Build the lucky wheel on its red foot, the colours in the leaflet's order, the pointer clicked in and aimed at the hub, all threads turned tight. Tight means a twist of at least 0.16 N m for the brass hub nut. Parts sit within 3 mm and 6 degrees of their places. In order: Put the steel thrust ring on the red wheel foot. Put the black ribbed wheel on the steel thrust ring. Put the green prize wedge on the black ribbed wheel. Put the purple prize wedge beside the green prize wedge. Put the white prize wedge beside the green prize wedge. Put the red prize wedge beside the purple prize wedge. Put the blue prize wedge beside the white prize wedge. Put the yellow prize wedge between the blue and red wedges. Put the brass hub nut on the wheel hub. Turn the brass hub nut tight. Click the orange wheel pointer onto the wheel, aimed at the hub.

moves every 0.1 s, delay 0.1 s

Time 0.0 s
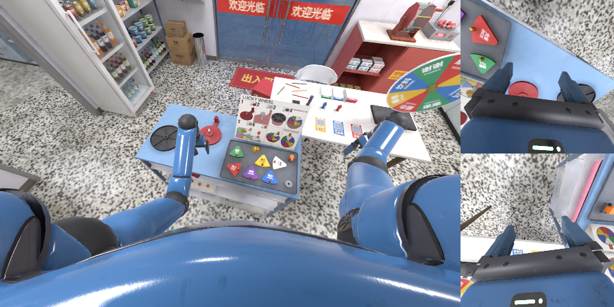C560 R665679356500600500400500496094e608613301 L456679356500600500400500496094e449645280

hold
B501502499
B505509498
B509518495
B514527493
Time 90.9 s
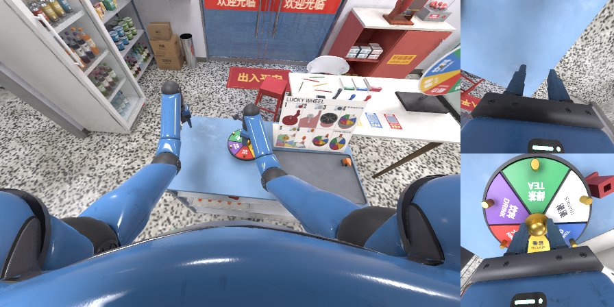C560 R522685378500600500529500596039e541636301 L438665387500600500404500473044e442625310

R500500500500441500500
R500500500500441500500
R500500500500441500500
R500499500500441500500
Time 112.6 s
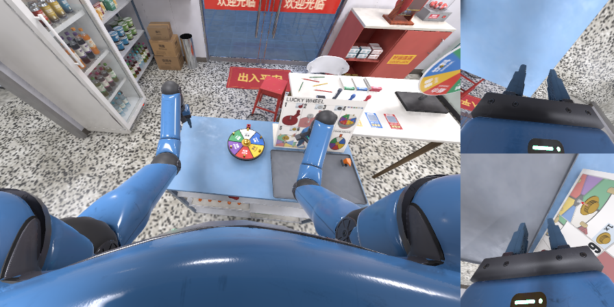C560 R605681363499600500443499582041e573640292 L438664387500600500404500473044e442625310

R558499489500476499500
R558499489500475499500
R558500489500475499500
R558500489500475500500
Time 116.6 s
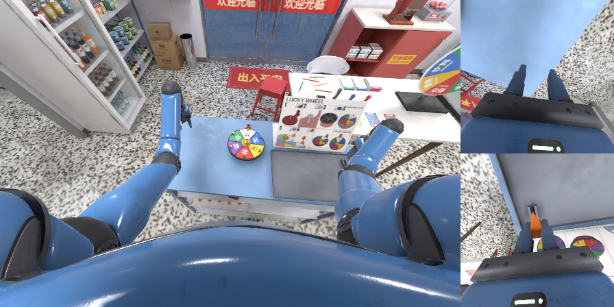C560 R657677354501600501400501506021e601623297 L438664387500600500404500473044e442625310

R445484518
R442489519499501501500
R441492519499502501500
R442492518
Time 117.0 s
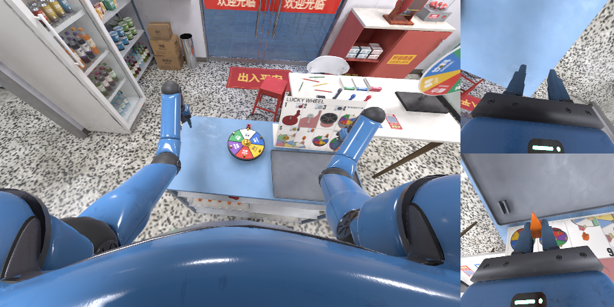C560 R633671362500600500400500508021e588630298 L438665387500600500404500473044e442625310

R442492518500501500500
R442492519500501500500
R442492519502501500500
R442492518504502500500
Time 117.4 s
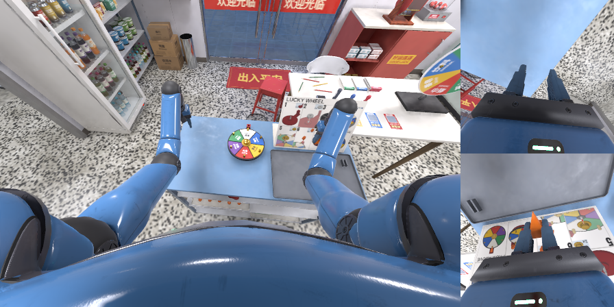C560 R607667370501600501401501510021e576634300 L438664387500600500404500473044e442625310

R442492517505502500500
R443491518504501500500
R444491519503501500500
R444491521502501501500
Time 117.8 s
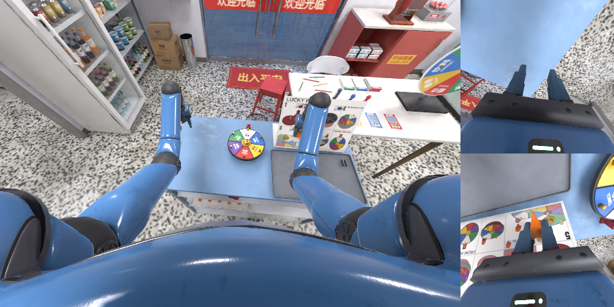C560 R582664378502600507401501513021e565635301 L438664387500600500404500473044e442625310

R445492523499501502500
R446492526497501502500
R448491528495501501500
R449492530495501501500
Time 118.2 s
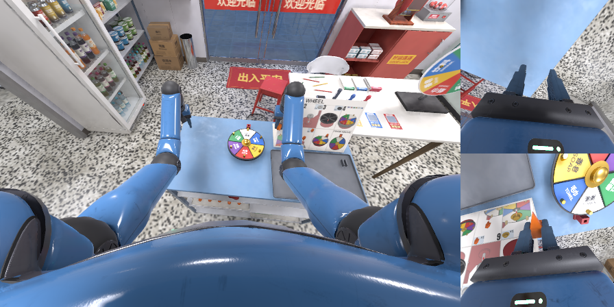C560 R558660389501600503401500514021e555628312 L438664387500600500404500473044e442625310

R449492533497501501500
R451491534
R456491533501501500500
R462493530
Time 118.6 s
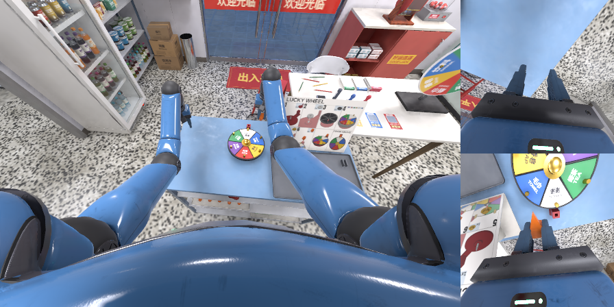C560 R537657403500600499401501516021e545611325 L438665387500600500404500473044e442625310

R472495522501501501500
R483496515
R493498508
hold
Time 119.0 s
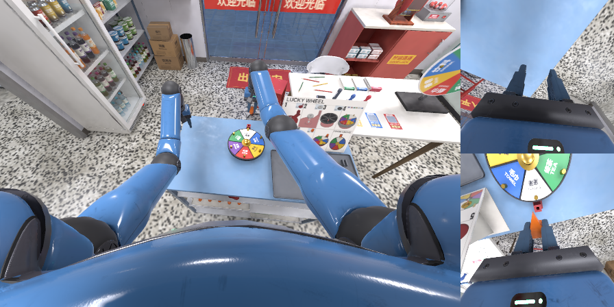C560 R528656410500600500401500517021e541598331 L438665387500600500404500473044e442625310

hold
hold
R500500500
R500504500e500504500 L500504500e500504500
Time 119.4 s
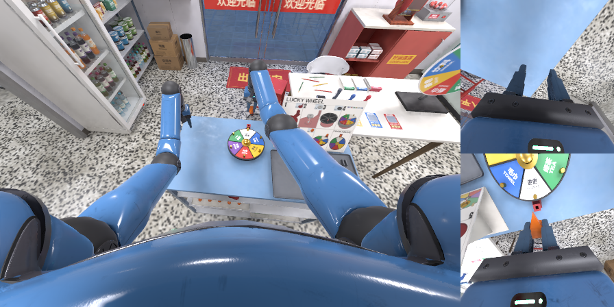C560 R528656410500600500401500517021e540598331 L438664387500600500404500473044e442625310

R500511500e500512500 L500511500e500512500
R500519500e500519500 L500519500e500519500
R500524500e500521500 L500524500e500522499
R500526500e500521500 L500526500e500522499
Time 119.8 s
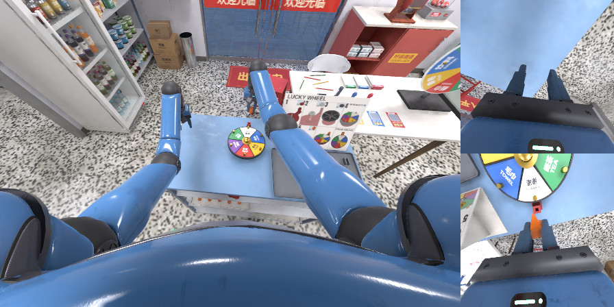C560 R528657410500600500401500517021e540598331 L438665387500600500404500473044e442625310

R500522500e500521500 L500523500e500521499
R500519499e500521500 L500520499e500521500
R500520499e500520500 L500520499e500520500
R500519499e500519500 L500519499e500520500
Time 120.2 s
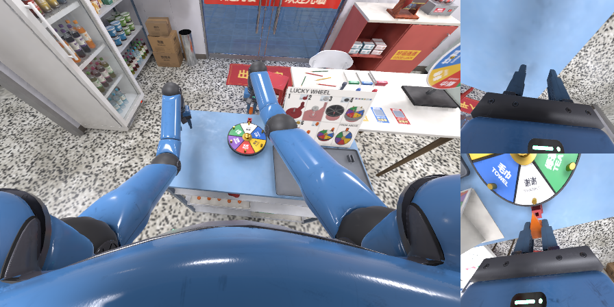C560 R528658410500600500401500517021e540598331 L438666387500600500404500473044e442625309

R500518500e500519500 L500518500e500519500
R500515500e500519500 L500515500e500519501
R500508500e500515500 L500508500e500514501
hold
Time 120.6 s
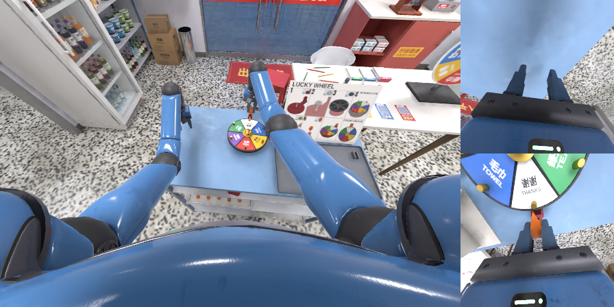C560 R528656410500600500401500517021e540598331 L438665387500600500404500473044e442625309

hold
hold
hold
hold
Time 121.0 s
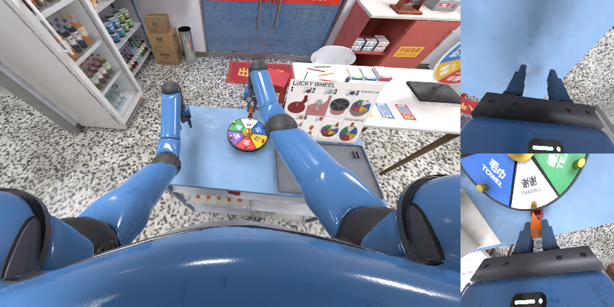C560 R528656410500600500401500517021e540598332 L438664388500600500404500473044e442625310

R500502500
R501503500500500499500
R501504500
R500504500
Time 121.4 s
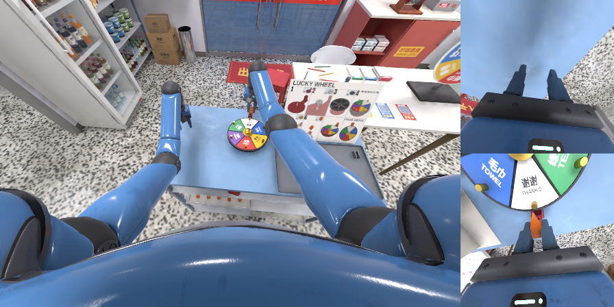C560 R528657410500600500401500517021e540598331 L438665387500600500404500473044e442625310

R500504499
R500504499
R500505500
R500505500
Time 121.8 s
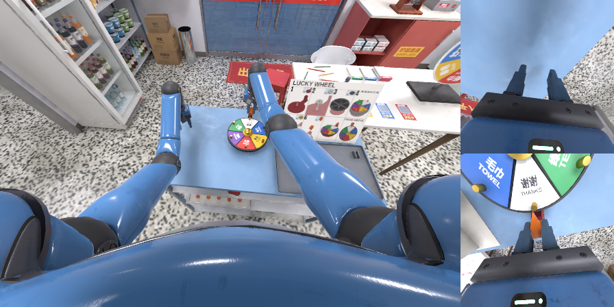C560 R528659410500600500401500517021e540598331 L438665387500600500404500473044e442625310

R500504500
R500504499
R500503500
R500502500
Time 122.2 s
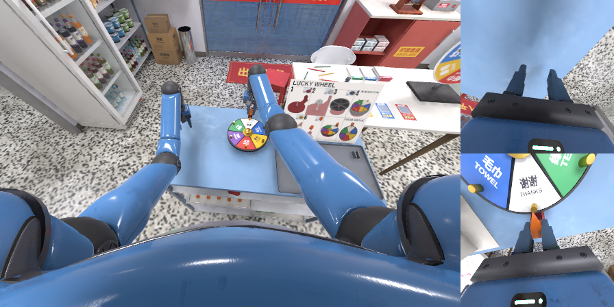C560 R528661410500600500401501517021e540598332 L438665387500600500404500473044e442625310

hold
hold
hold
R500502499
R500505499
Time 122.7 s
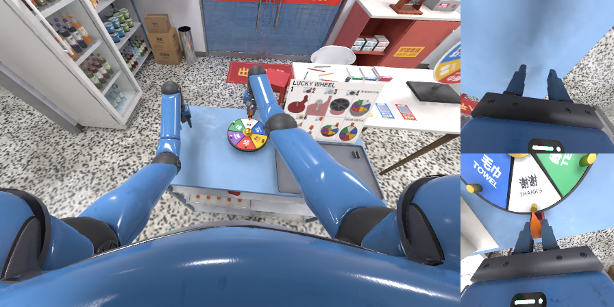C560 R528661410500600500401500517021e540598331 L438665387500600500404500473044e442625310

R500507500
R500510500
R500512500
R500514499
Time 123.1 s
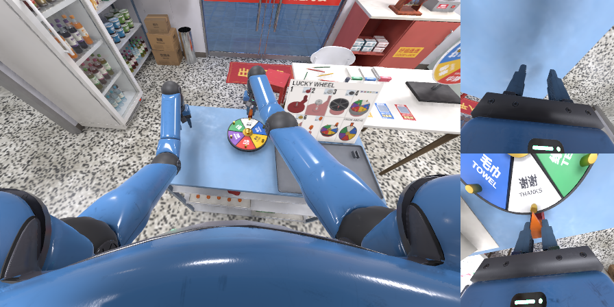C560 R528662412500600500401500517021e540596333 L438664388500600500404500473044e442625311

R501514500
hold
R501510500
R500506500
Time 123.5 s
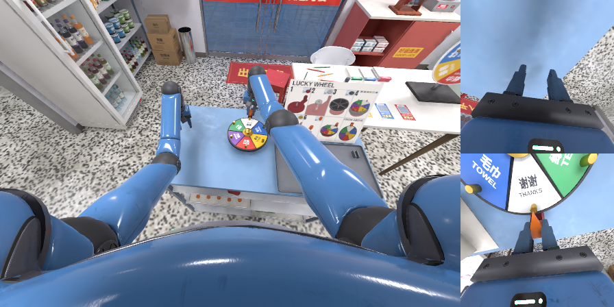C560 R528662411500600500401500517021e540596334 L438664388500600500404500473044e442625311

R500502500
R500499500
R500498500
hold
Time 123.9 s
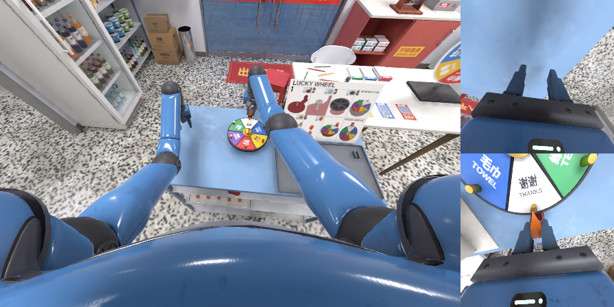C560 R528662410500600500401500517021e540598331 L438664387500600500404500473044e442625310

hold
R500498500500500500520
hold
hold
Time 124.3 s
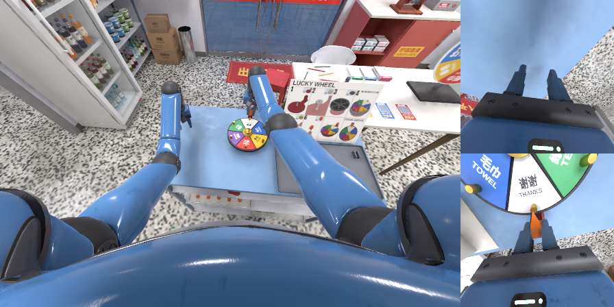C560 R528662410500600500401500517021e540598331 L438664387500600500404500473044e442625310

hold
hold
hold
R500494499
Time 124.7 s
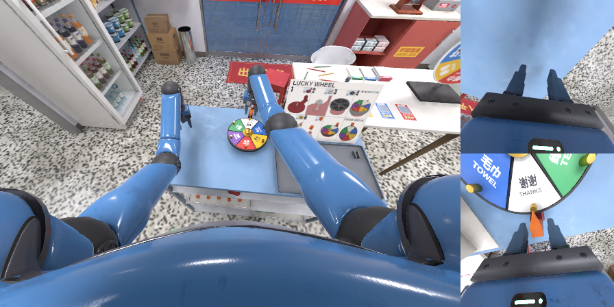C560 R528661411500600500401500517041e540597332 L438665387500600500404500473044e442625310

R500483499
R505478494
R515479484
R523485476501500500500
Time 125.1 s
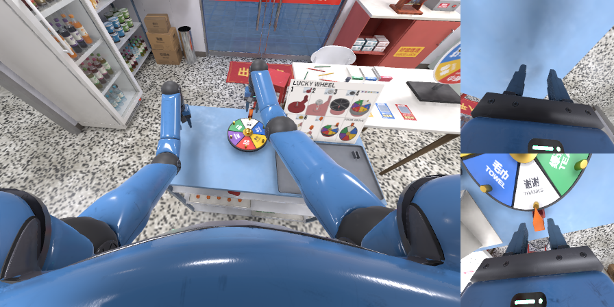C560 R531653407500600500401500517041e542604329 L438665387500600500404500473044e442625310

R526493472504500500500
R527499469506500500500
R529500467509500500500
R531500465512500500500
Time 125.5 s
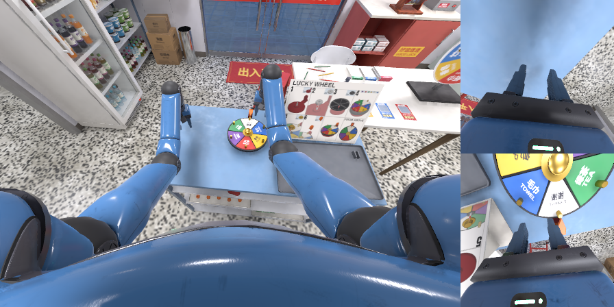C560 R542651395500599510401498517041e548624315 L438665387500600500404500473044e442625310

R534500463514500500500
R539500461513500499500
R543500460511500497500
R544500461508501496500
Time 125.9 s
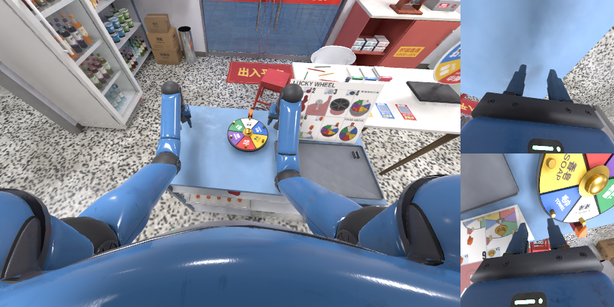C560 R559651378501595530401496516041e555640295 L438664387500600500404500473044e442625310

R544501464505501496500
R541501469503501496500
R537500474502501495500
R529500481
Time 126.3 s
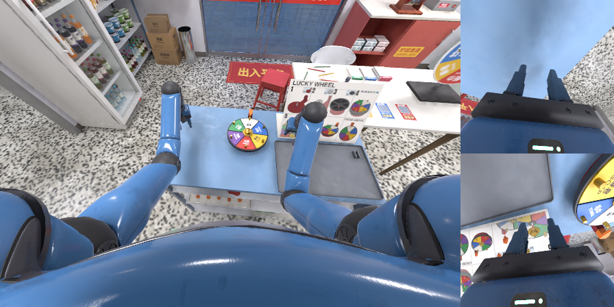C560 R577650365507593536401501517041e560646282 L438664387500600500404500473044e442625310

R521500487500500497500
R513500492
R507500496
R503500498
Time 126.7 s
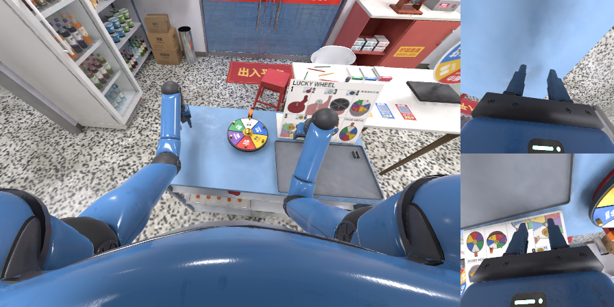C560 R583650361509593536401503517041e562647280 L438665387500600500404500473044e442625310

hold
hold
hold
hold
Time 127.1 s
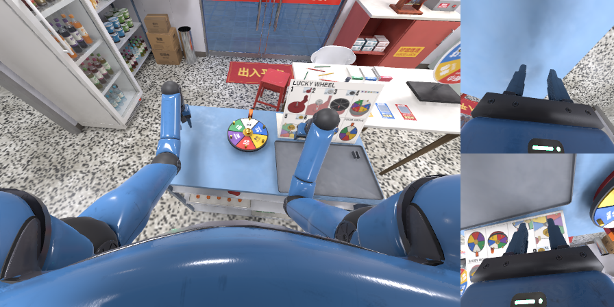C560 R583651361509593536402503517041e562647280 L438665387500600500404500473044e442625310

hold
hold
hold
hold
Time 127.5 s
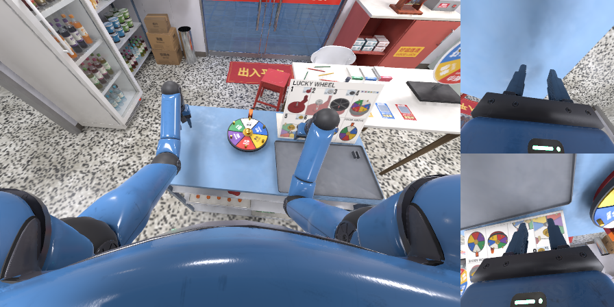C560 R583651361509593536402503517041e562647280 L438665387500600500404500473044e442625310

done
